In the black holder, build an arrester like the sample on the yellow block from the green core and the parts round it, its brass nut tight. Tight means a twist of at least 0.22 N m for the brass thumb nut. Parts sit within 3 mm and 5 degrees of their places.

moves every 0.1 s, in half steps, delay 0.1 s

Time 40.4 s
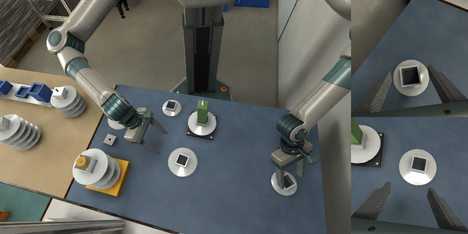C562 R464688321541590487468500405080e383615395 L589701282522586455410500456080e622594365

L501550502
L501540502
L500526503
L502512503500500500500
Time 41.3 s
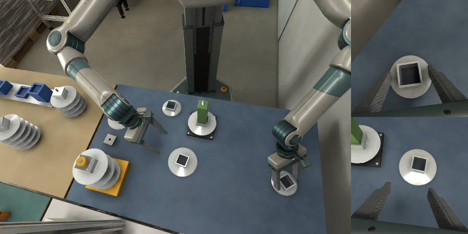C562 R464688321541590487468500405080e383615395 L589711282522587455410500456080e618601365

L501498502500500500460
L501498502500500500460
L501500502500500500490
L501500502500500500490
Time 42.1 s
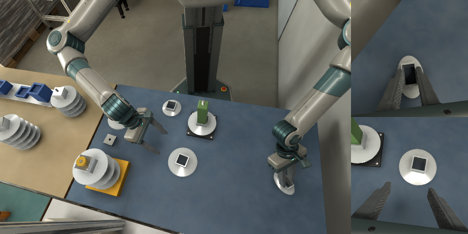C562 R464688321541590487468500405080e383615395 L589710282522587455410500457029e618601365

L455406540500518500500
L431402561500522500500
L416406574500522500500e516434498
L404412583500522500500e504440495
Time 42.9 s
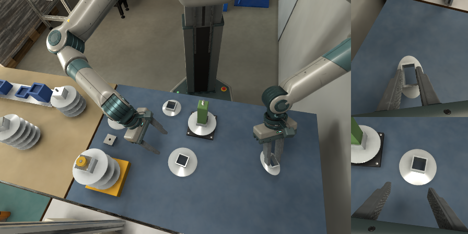C562 R464688321541590487468501405080e383615395 L569685299512586451403500476029e625582365

L396418592503522500500
L396418592502522499500
L395418590502522499500
L396420592500522500500
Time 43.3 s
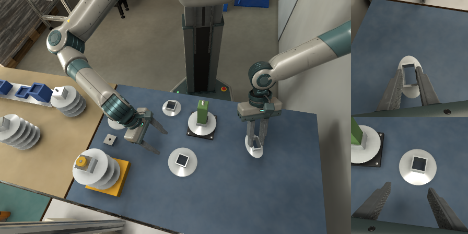C562 R464688321541590487468500405080e383615395 L553673313506586450401500487029e622575363

L395420590500524500500e439448481
L398420590500524500500
L398420590500522500500
L396420592500522500500
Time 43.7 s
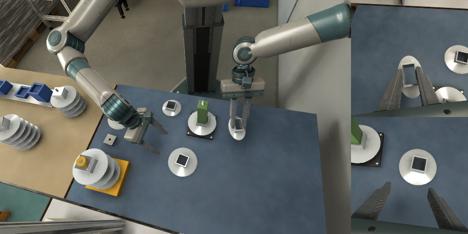C562 R464688321541590487468500405080e383615395 L536661326500586450400500499029e613567361

L397426593500520500500
L399442592500522500500
L404466586500522500500
L419502572500522500500
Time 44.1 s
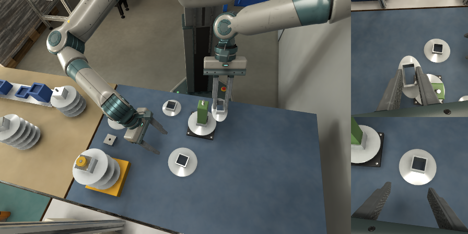C562 R464688321541590487468500405080e383615395 L520649340495586450401500511028e601559358

L437536559501520502500
L461554538501516502500
L481556521501512502500
L494540509
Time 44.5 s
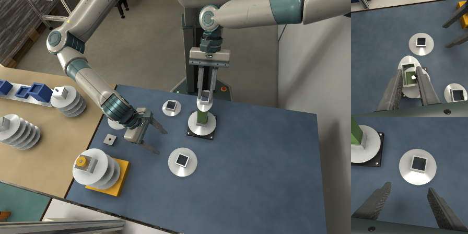C562 R464688321541590487468500405080e383615395 L509652350489586451402500521029e590562356

hold
L501506504500502500490
L501500504500500500490
L501498502500500500490
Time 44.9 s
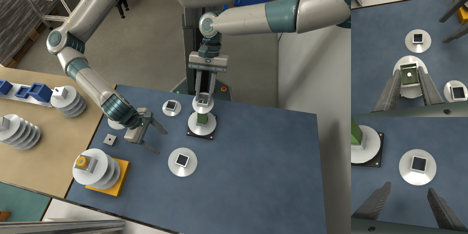C562 R464688321541590487468500405080e383615395 L508657351488587452403500524037e589566356

L501498502500500500490
L503498500500500500490
L502498503500500500490
L502498503500500500490
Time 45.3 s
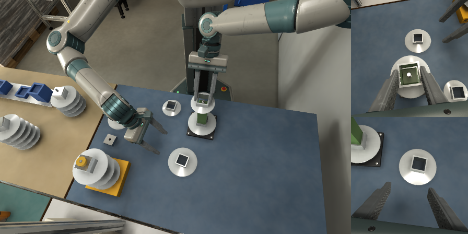C562 R464688321541590487468500405080e383615395 L508657351488587452403500524045e589566355

L502498503500500500490
L502498503498500501490
hold
hold
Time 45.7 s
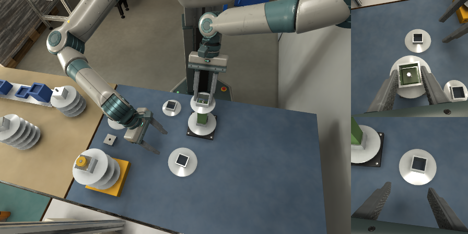C562 R464688321541590487468500405080e383615395 L508657351488587452403500524047e589566355

hold
L503508500e493500500
L503520500500498500500e496512498
L503536500
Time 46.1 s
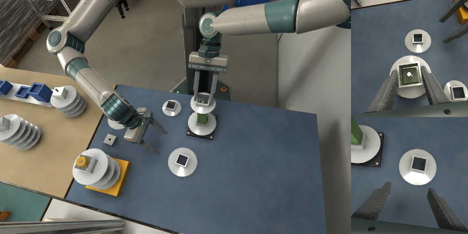C562 R464688321541590487468500405080e383615395 L508658351488586451403500524048e589566355

L502548503
L502568503
L502588503
L502608503
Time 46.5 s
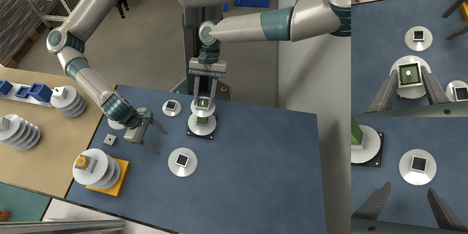C562 R464688321541590487468500405080e383615395 L508666351488587451403500524048e588571355

L502618503
L502616503
L501606504
L502582503
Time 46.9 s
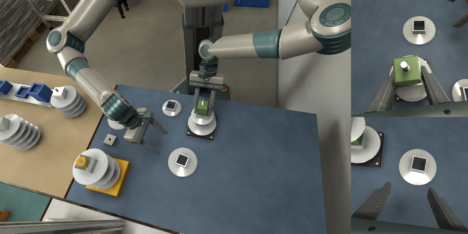C562 R464688321541590487468500405080e383615395 L508684351488587451403500523048e587585355

L502560503
L502534503
hold
hold
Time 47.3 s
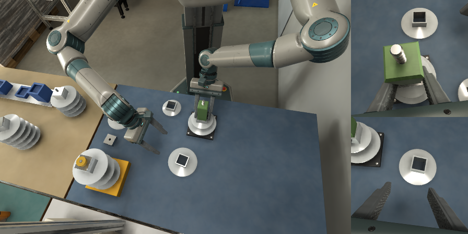C562 R464688321541590487468500405080e383615395 L508693351488586451403500524048e586595357

hold
L502500503500500500532
hold
hold
hold
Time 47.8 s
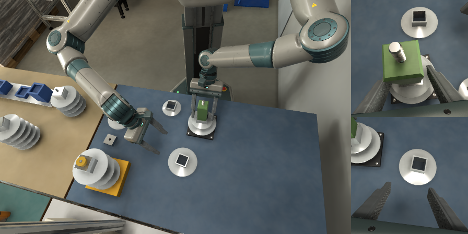C562 R464688321541590487468500405080e383615395 L508694351488587451403500524080e586595357

R503498500 L501498504
R517506493501502504500 L504490519
R534518482503504508500 L511482539
R559532466505508514500 L525470564e504492499
R576544454506510518500 L542462581e514490499
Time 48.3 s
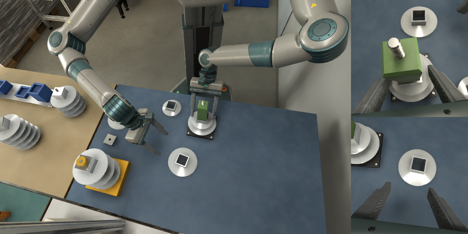C562 R465689320539591487468501405080e385616393 L509693353488587451403500524080e586595357

R588548448505510521500 L567456580e537482500
R586548449505510521500 L591454567
R575540457506508518500 L614458540
R558530467503508515500 L627462513
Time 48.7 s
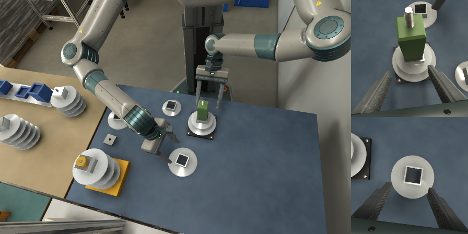C562 R477696312530595489463501407080e400620382 L517687364488586451403500524080e590593357

R535518479 L632466490e655458532
L631468468e685478555
R506502498 L625470450e687484571
L615470430e676472577
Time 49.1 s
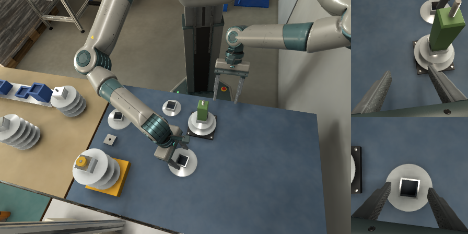C562 R484701307524597490460500408080e410621376 L536682364488587451403500524080e611588360

L601468411e649470577
L587468396e617462568
L571472393e582458551
L556474397
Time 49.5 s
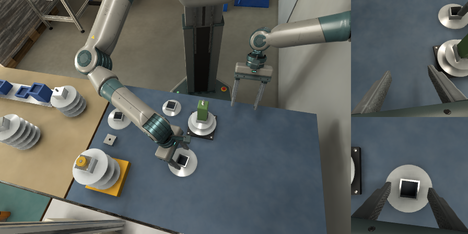C562 R484701307524597490460500408080e411621376 L553677352488587452403500524080e636584372

L539478414
L527482435
L516488461
hold
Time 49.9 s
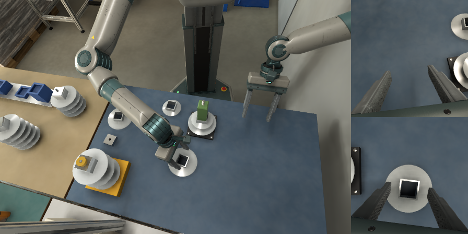C562 R484701307524597490460500408080e411621376 L560674337488587452403500524080e644578376

hold
hold
hold
hold
hold
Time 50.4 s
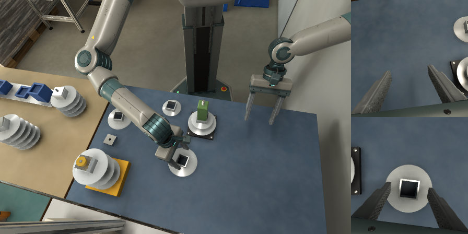C562 R484701307524597490460500408080e411621376 L561673334488587451403500524080e644577377

R498498501 L498500504
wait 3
R500512503
R500526503500498500500
R500544503
